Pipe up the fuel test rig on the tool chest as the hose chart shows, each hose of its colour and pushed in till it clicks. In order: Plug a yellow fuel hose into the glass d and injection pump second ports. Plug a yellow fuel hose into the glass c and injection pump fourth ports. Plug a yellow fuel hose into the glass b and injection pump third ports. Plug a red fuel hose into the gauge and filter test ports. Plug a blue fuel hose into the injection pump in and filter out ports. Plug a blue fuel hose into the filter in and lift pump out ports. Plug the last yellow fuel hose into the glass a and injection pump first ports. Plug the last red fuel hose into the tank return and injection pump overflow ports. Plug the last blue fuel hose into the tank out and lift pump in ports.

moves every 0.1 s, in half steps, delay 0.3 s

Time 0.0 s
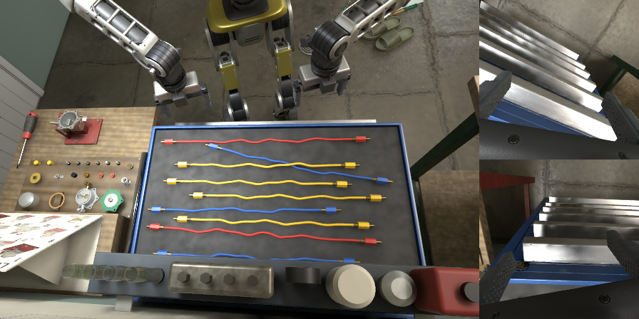C567 R439683365500600500598500522110e389592401 L531683367500600500598500522110e586627415

hold
R503488497498498501500e496500502 L499490498501498506500
R507472492493494503500e494502505 L499474498498494516500
R514448487487488506500e500490509 L500454496497490528500
R520424482483482510500e508476514 L499432494498486540500
R525408478479478512500e510476513 L499420492499484547500
R526406475479478512500e509480511 L499416494498482549500
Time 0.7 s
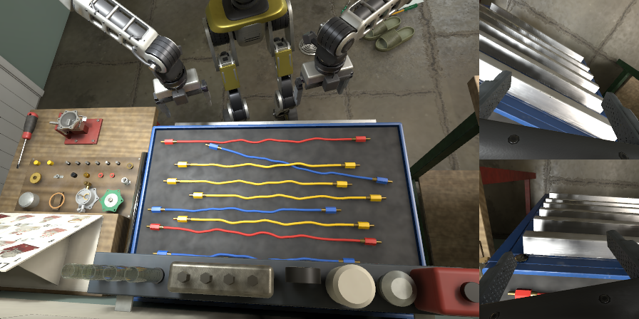C567 R440679363498600496597502525110e388592401 L531680367492600499597508525110e587627416

R524410476481480511500e509486505 L499414492498482549500
R521418479483482510500e511484506 L500416491498484549500
R515442484486486508500e511484506 L500428491499486542500
R509468491 L499446494499488531500
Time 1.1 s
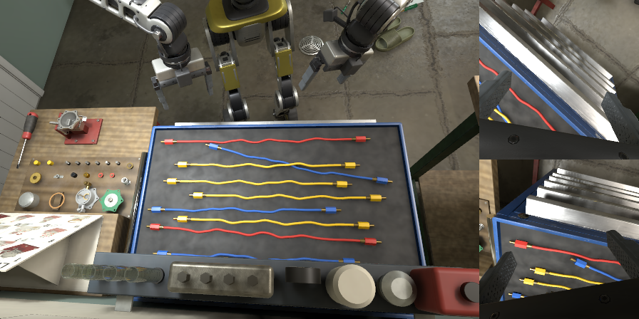C567 R446660359492598481591515538110e390587404 L531662365459591494584540536110e595627424

R505488496496498502500 L498466496499494518500
L499488498499498507500
L500498500
L500502500500500500500
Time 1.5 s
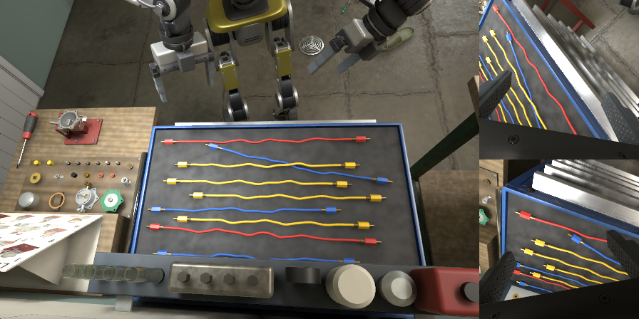C567 R449649356489595472587522544110e392584405 L531648364437576488566562542110e600628429

hold
hold
L496498500499500503500
L486492498499498507500
Re502500499 L478488495498496510500e500494500
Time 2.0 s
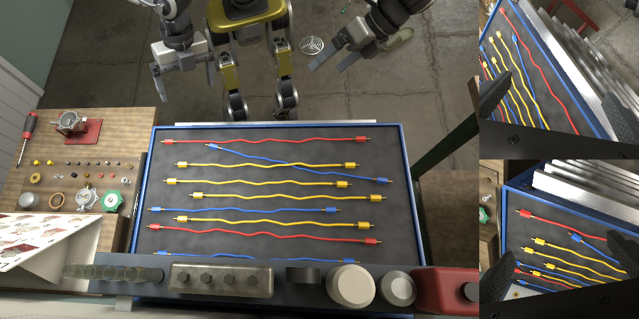C567 R449649356489595471587523544110e392584405 L531647364435575488565563542110e600629430

L469484494497494512500e501490502
L462476493497492517500e501492502
L456470491496492521500e501492502
L450466492498490525500e497488497
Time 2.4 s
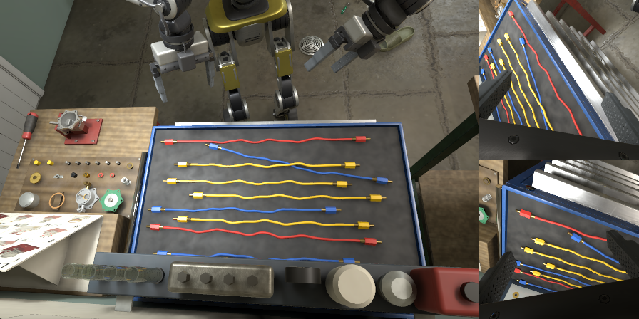C567 R449649356489595472587523544110e392584405 L527646363432572486561567543110e600629430

L446462492500488529500e501490502
L444456492500486533500e501490502
L444452492500484535500e502486504
L446452492504482538500e498484501
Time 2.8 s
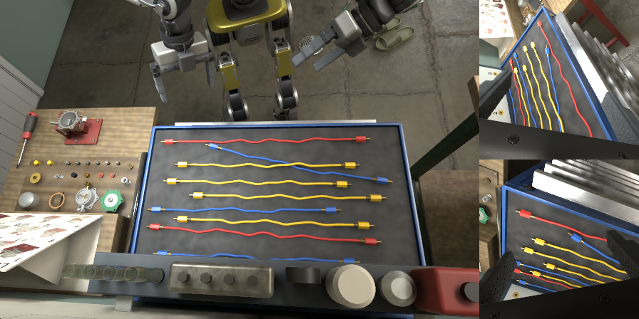C567 R449649356489595472587523544110e392584405 L518639361422559479546576545110e600626430

L449444488507480541500e498482501
L457444487510476542500e498482501
L465446485512474545500e499482503
L475450483514472546500e500482504
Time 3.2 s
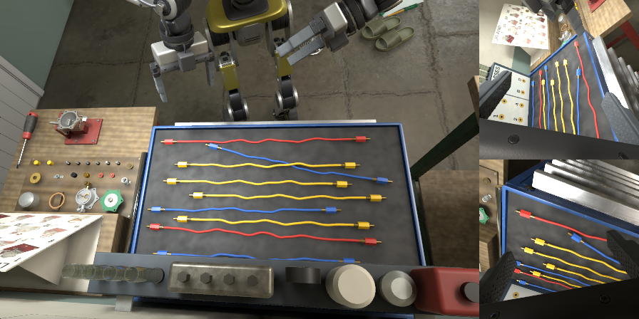C567 R449649356489595472587523544110e392584405 L505629359412537470518584551110e600623430

L485454481516470545500e500482504
L496460476518468545500e499484503
L507468473520466544500e496480502
L520476471520464544500e497480503
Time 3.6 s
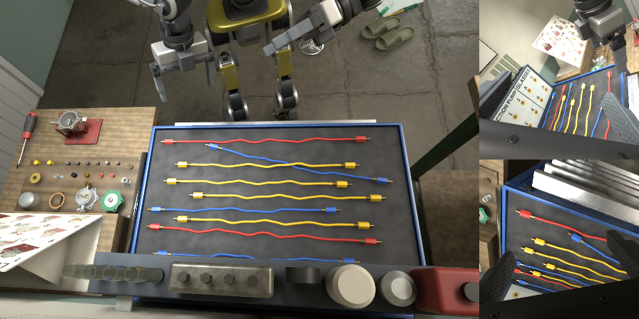C567 R449649356489595472587523544110e392584405 L499617356412512454480578559110e599619430

L531486471521460541500e498480505
L542498472522458538500e498480505
L552508474523458536500e498480505
L560514477522456534500e498480505
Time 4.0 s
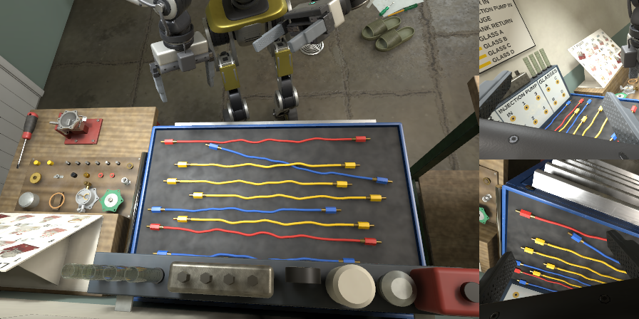C567 R449649356489595471587523544110e392584405 L501611350426493433442556559110e599615431

L567522483520456530500e499482507
L570528490516456526500e498484505
L573530496514456522500e498482505
L573534502515458519500e495482504
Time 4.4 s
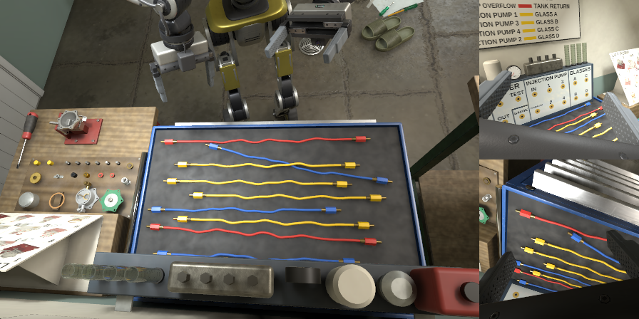C567 R449649356489595471587523544110e392584405 L512613345453489412414528542110e598611432

L572532509514460516500e496484506
L567530513510462513500e497486503
L562526516509464511500e496488502
L557524518508468507500e497488503
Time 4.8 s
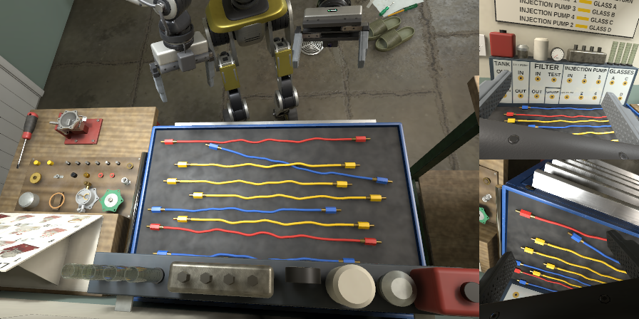C567 R449649356489595471587523544110e392584405 L528620345484495401402510515110e598607433

L548520520505472506500e496490502
L541516517504478505500e496492502
L531512515503482503500e501494502
L523508512503486501500e497496499
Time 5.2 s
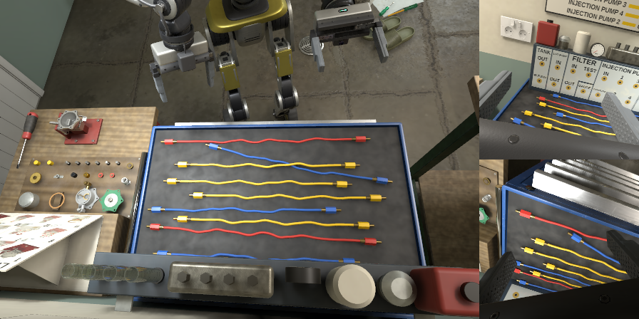C567 R449649356489595472587523544110e392584405 L541626349509501400400502491110e598605434

L514506507e498498501
hold
hold
hold
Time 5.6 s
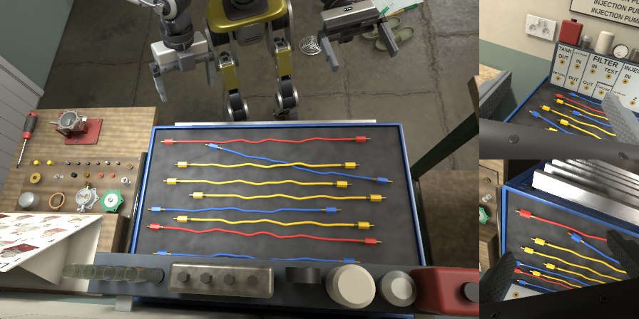C567 R449649356489595471587523544110e392584405 L547628352521503402402500479110e597604435

hold
R496498500
R489496496497502499500
R481494493496504500500
R474490492494504501500
R467488491492504501500e482498519
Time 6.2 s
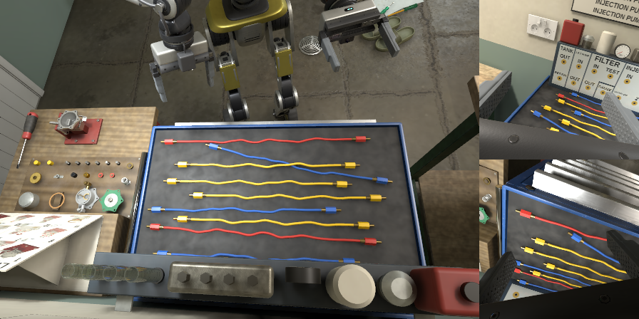C567 R448649356489595471587523544110e392584405 L548628352521503402402500479110e597603435

R462486489490506502500e480498524
R455484487490508502500e475502527
R446482487489510500500e470506531
R441480487487510501500e465508535
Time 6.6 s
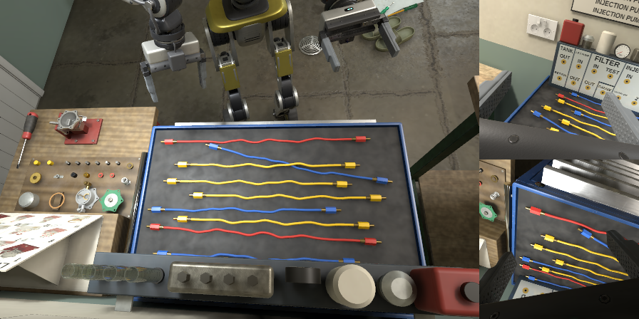C567 R443647354488594467588525540110e388585408 L548628352521503402402500479110e597603435

R439480490486510502500e464512536
R435482492485510500500e461516540
R433484493484510498500e459524540
R434488495484510498500e459530540 L500500500
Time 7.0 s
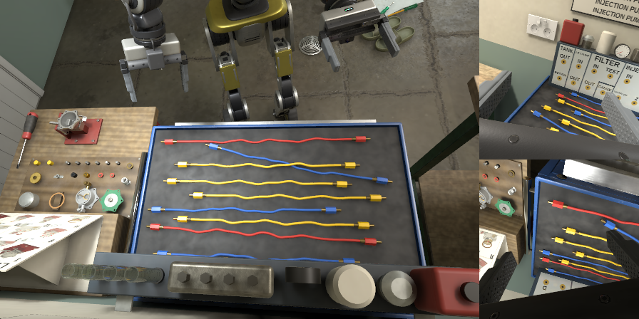C567 R432643351485591460590529532110e382586415 L548628352521503402402500479110e597604435

R437492497484510498500e461534540
R440494498486510498500e462540537
R447498500486508498500e462548532
R453504499485506496500e465554529
